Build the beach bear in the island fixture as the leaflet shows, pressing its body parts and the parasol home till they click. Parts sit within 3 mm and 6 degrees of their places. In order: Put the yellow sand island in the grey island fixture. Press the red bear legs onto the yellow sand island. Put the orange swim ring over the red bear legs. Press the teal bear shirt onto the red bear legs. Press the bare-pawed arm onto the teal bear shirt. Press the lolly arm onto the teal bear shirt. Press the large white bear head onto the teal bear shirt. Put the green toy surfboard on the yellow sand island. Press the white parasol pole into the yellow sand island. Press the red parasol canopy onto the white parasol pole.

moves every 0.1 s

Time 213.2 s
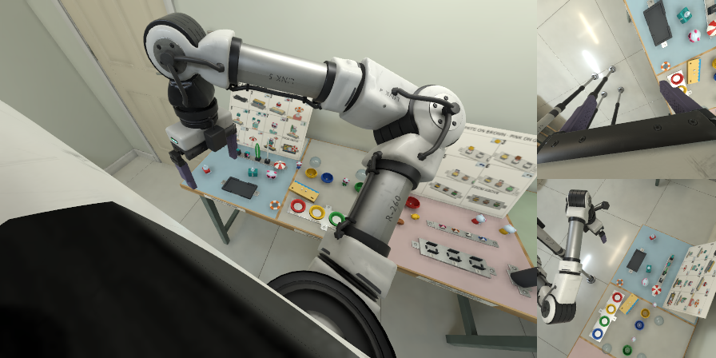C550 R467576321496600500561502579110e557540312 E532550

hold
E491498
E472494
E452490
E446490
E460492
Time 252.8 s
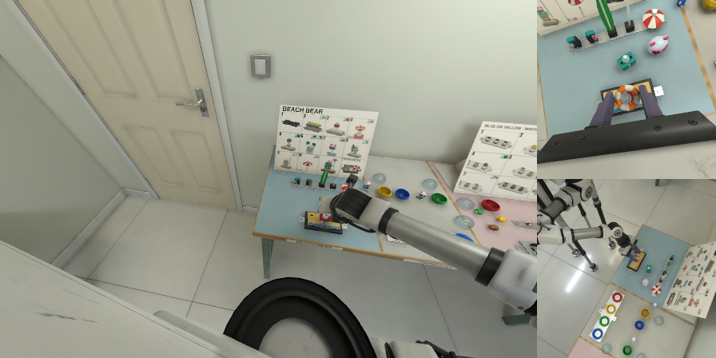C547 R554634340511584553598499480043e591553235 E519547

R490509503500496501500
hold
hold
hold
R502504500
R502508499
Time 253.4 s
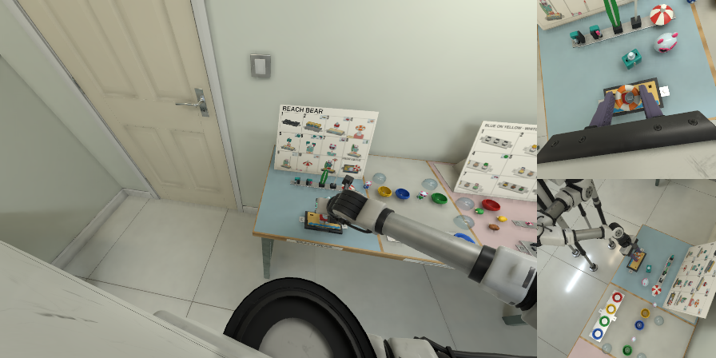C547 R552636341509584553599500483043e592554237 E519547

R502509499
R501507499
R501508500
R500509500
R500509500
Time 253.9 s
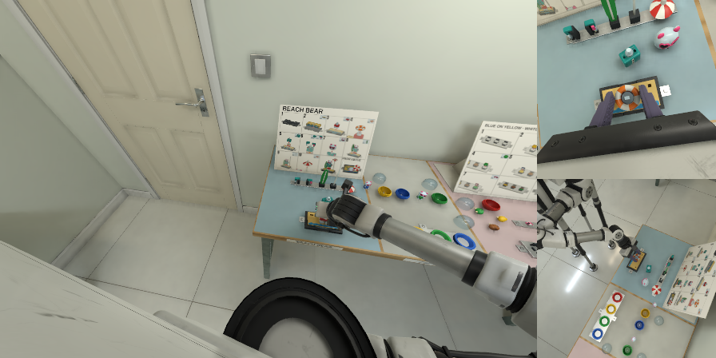C547 R552640340509584553599500483043e593558237 E519547

R500508500
R500505500
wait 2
R500500500500500500500
R500500500500500500516
hold
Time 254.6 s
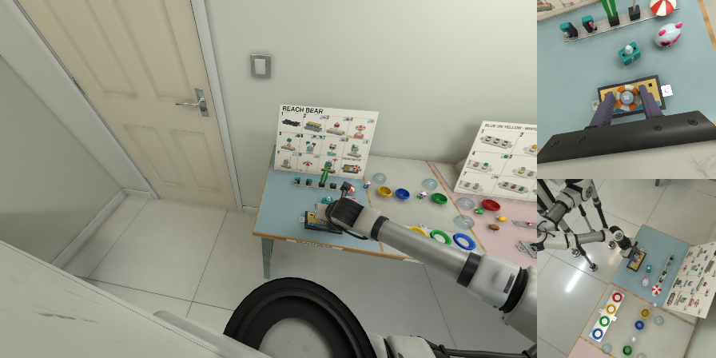C547 R552642340509584554599500483043e593560238 E519547

hold
hold
hold
hold
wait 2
R501493502500503500500
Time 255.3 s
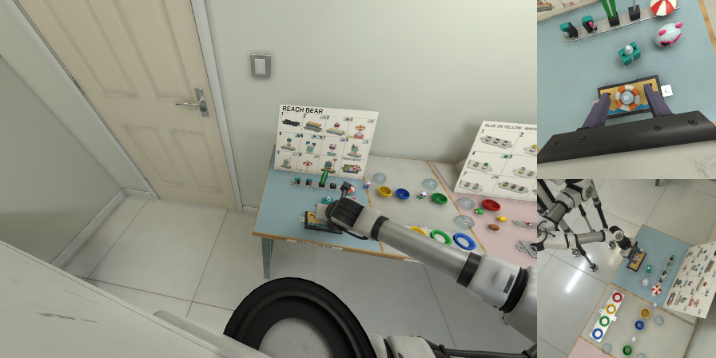C547 R552642340509584554599500483059e593560238 E519547

R502486504500507500500
R502486507500512500500e500494514
R503492509499517500497
R504498511499520500500
R504500511499520500500
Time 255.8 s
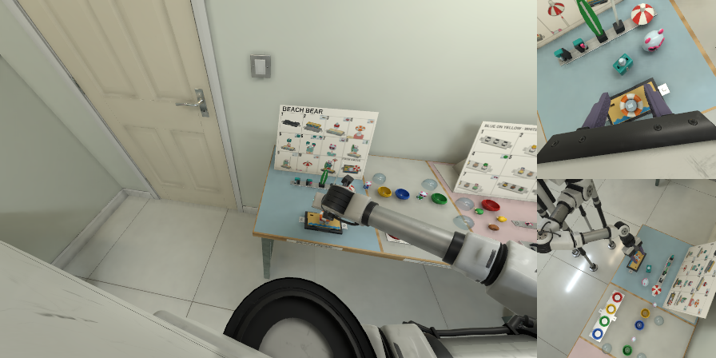C547 R554638345522584549591500458057e593560246 E519547

R504500511499520500500
R504500510499520500500
R503500510499520500500
R503500510499521500497e495502534
R503500511499521500500
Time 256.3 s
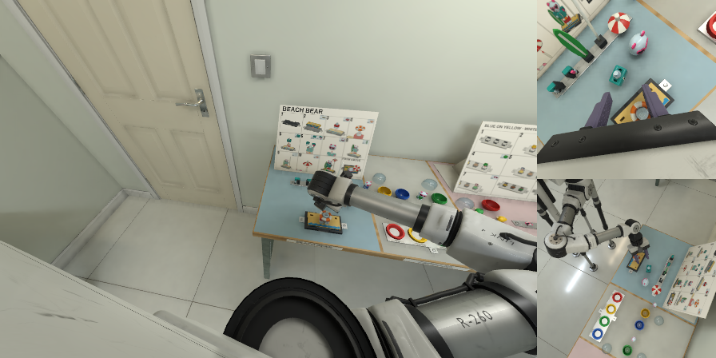C547 R555638350537585537570500429053e593563262 E519547

R503500510499520500500
R503500510499520501500
R503500510499520501500
R502501510499520500500
R502501509499520500497
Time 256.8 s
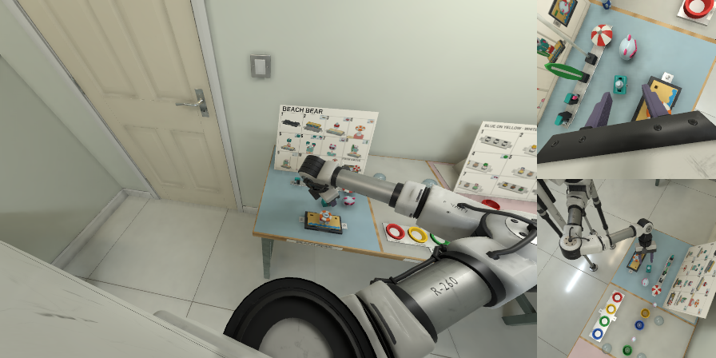C547 R557638355546586522544500410053e589566276 E519547

R502503509500520500500
R503505509500519500500
R505511508500514500500
R505514505500509501500
R504511502
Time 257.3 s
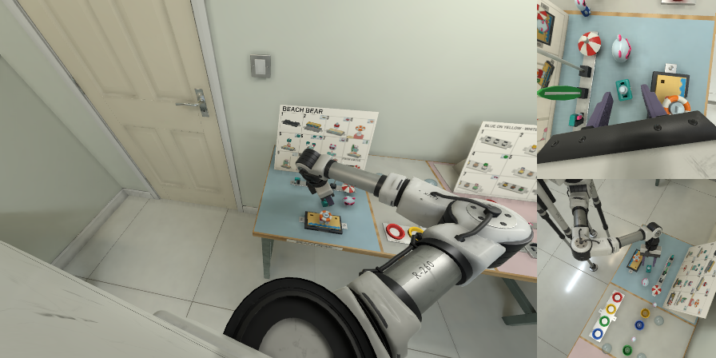C547 R559643359549587508516500401050e586570285 E519547

R502504501500501500500
hold
hold
R499506503500499500497
R500512506500499500493
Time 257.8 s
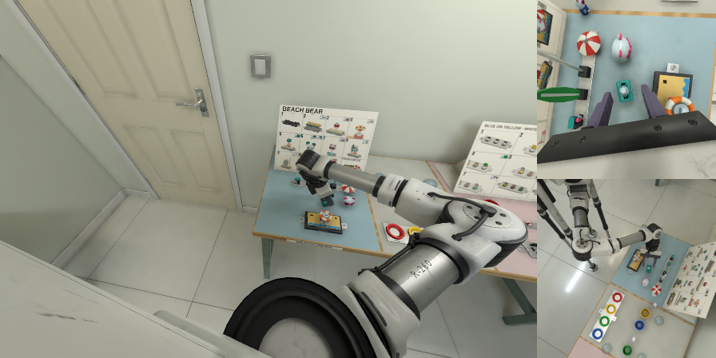C547 R559645360549587508517500401049e586571286 E519547

R503519506
R507522504
R507520501
R504514501
R502507500
